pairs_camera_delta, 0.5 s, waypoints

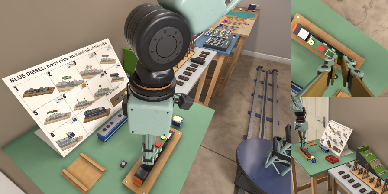R 9 169 462, -2 78 62, -10 62 -78, 13. Camera 505, 1 -78 -62

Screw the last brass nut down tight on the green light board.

position x=-1 y=-11 z=-8 rotation rx=+0.0 ry=-0.8 rz=-0.6 grip=+15
